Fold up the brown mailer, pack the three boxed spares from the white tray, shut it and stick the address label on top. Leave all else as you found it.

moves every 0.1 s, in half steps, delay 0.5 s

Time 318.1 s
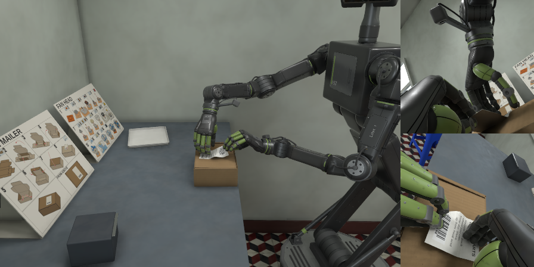C522 R509632543504599511462512408049t515514624i520577625m504578625r488580622l473582609e574585605 L525630535410542491542591504000t515459624i521448624m504446625r488449621l473449609e633628485

Ri501505501
hold
hold
Ri501506500 L500494500t501494498i500503499m500503499
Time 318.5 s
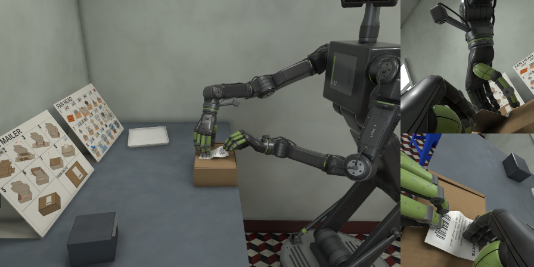C522 R509632543504599511462512408049t515514624i521578625m504579625r488580622l473582609e574585605 L525630535410542491542591504000t515459624i521448624m504446625r488449621l473449609e633628485

L502490501t499500500i500501500m500500501
Rm499504501 L504488499t500502500i500498500m500498500r500498500l500498500
R505514504 L511486499t500504500i500495500m500496500r500495500l500495500
L532486497t500510499i500488500m500489499r500492500l500486500
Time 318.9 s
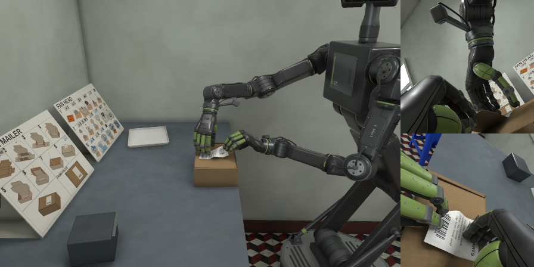C522 R509632543504599511462512408050t515514624i521578626m504579625r488580622l473582609e574585605 L525630535410542491542591504000t515459624i521448624m504446625r488449621l473449609e632628485

L555488497501502498500t500509499i500490501r500488501
Ri500506500 L562494495499508487500t500507498i500492501r500490501l500493500e543504464
L554498492498516479500t499502498r500493501l500495500
L541502493499520475500
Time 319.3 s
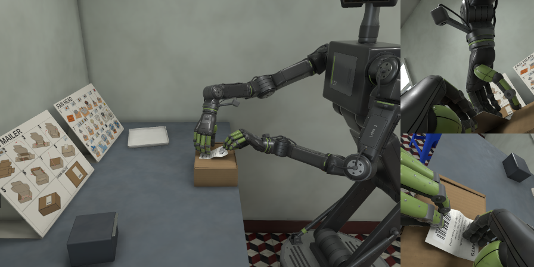C522 R509632543504599511462512408049t515514624i521578625m504579625r488580622l473582609e574585605 L526628535410542491542591504004t515464625i521447624m503444626r488448621l473447609e633628485

Ri498504500 L529506494500522471500t498499498
Ri499501500 L519508493498522470500t499499499
Ri498500500 L516506494498522470500t499498500
Rm500502502 L518506497498522470500
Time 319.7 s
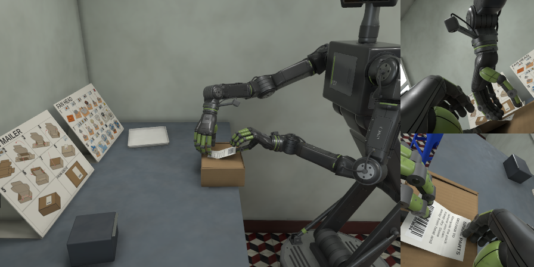C522 R509632543504599511463511408051t515514624i523581625m504580625r488580622l473582609e574585605 L536628533413550496550587501025t516475624i521436625m503435625r488435622l473435609e641628478

Ri498499501 L515508498497520472500t500498501
L511506497499512483500
Ri499499501 Lt500499501
L501498502
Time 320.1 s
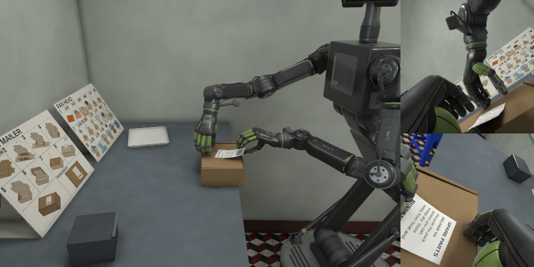C522 R509632543504599511463511408052t515514624i522582625m503580625r488580622l473582609e575585604 L542630532429570509569572490023t514473623i521435625m503435625r488434622l473432609e642625468

Ri499499500m501503501 Lt501499501
hold
Ri499498500m501503501
Ri499498500
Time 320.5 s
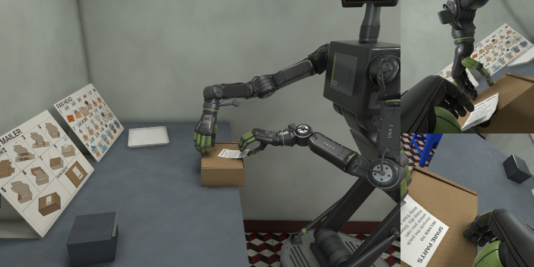C522 R509632543504599511463511408051t515514624i521581626m503579626r488580622l473582609e574585604 L545632532437577514575564484022t514472624i521435625m503435625r488434622l473432609e639621461

L501498504
hold
Ri499498499
Rm500504500
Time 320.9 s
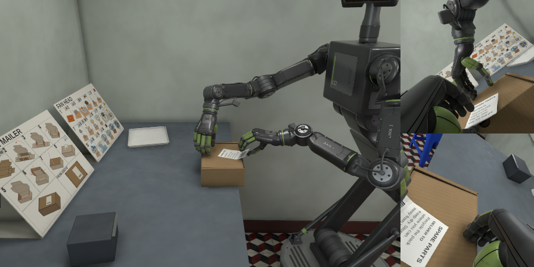C522 R509632543504599510463511408051t515514624i521580626m504579626r488580622l473582609e574585604 L544632532437577514575564484021t515471625i521435625m503435625r488434622l473432609e639621461

Lt502501500
Ri500498500m500504501 L499500502t501499500i500504500m501504500r500505500l500505500
L498502499
Rm500504502 L497502497i500504500m500505500r500506500l500506500
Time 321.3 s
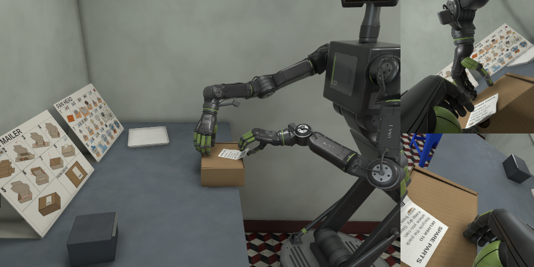C522 R509632543504599511463511408050t515514624i521580626m504579625r488580622l473582609e574585604 L544632532437577514575564484021t514471625i521435625m503435625r488434622l473432609e638621461

Li500504500m500505500r500506500l500506500
Ri500498501 Li500504500m500504500r500505500l500506500
Li500505500m500505500r500506500l500506500
Li500505500m500505500r500506500l500506500
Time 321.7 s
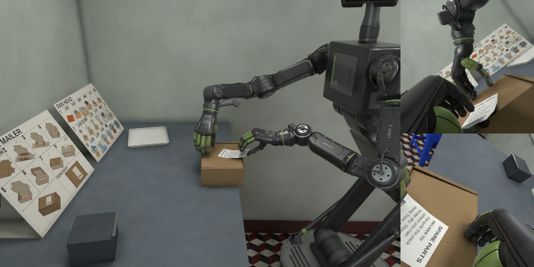C522 R509632543504599511462511408050t515514624i520580625m504579625r488580622l473582609e574585604 L544632532437577514575564484018t515471625i521438625m504437625r488438622l473436610e638621461

Ri501498500 Li500505500m500505500
Li500505500m500505500
Lt500494499i500501500m500500499
Lt501488497i499504498m500501499
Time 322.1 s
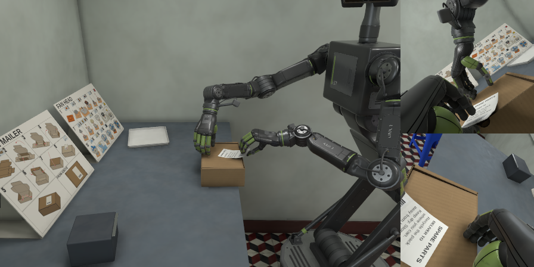C522 R509632543504599511462511408050t515514624i520579626m504579625r488580622l473582609e574585604 L544632532437577514575564484012t515470625i521443625m504443625r488444622l473443610e638621461

Rm499504502 Lt500493500i500502500m500501500
hold
L499490502499500502500t499500500i500500499m500499500r500504500l500503500
L494478500502500507500t500492497i499503498m500501499r500502499
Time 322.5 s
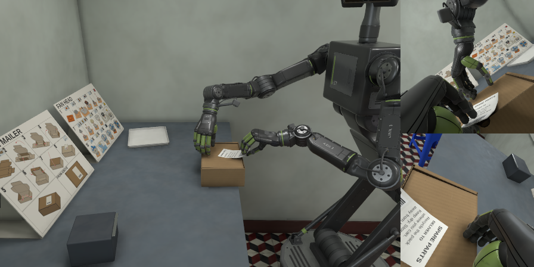C522 R509632543504599511462511408050t515514624i521579625m505579625r488580622l473582609e574585604 L544632532437577514575564484006t515469625i521448626m504448625r488449622l473447610e638621461

L487468501503500511500t501486494i499505497m500503498r500503499
L485466502502498513500t501485494i500506497r500503499e491500502
L483464501502496513500i500508497m500505498r500501499l500501500
L483464508502496513500t501488496r500501499
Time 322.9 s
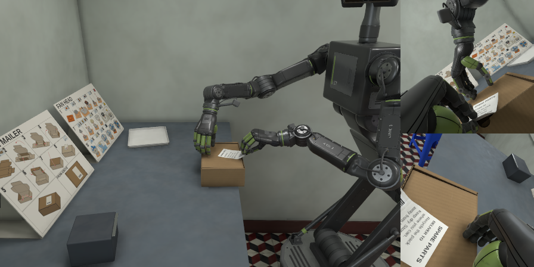C522 R509632543504599511462511408050t515514624i521579625m504579625r488580622l473582609e574585604 L544632532437576514574565484000t515464625i521450625m504448625r488449622l473448610e638621461

Rm499505502 L480462511502496515500i499509497r500501500
Ri500500499 L480462511502494515500m501504498r500500501
Ri500501500 L480462511502492515500t501487495m501505498
Ri500501500 L479464509502492515500i499509496r500501500
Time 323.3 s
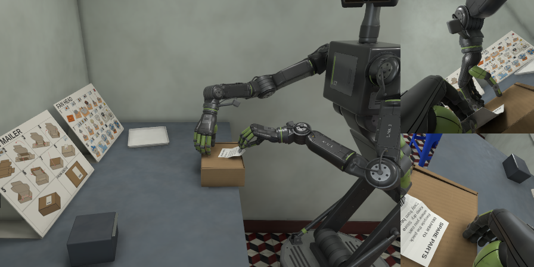C522 R509632543504599511463511408050t515514624i521578625m504579625r488580622l473582609e574585604 L540625532430570515569571486000t516460623i521449625m504448625r488453621l473450610e637621462

L479468507501486517500
L480476505501478519500
L481484501502472521500e501518563
L482488499502468523500e497512562
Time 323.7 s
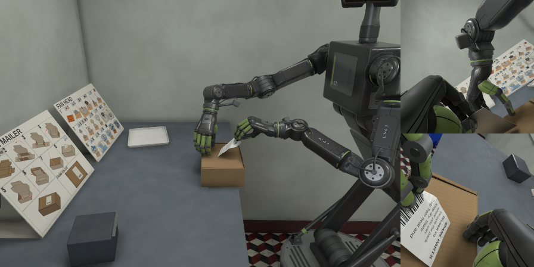C522 R509632543504599511463511408050t515514624i521578625m504579625r488580622l473582609e574585604 L535616534422561512561579490000t516460623i521450625m504449625r488453621l473451610e635624468

Ri500501500 L489490501499476516500e497508549
L496494501500488508500
hold
hold
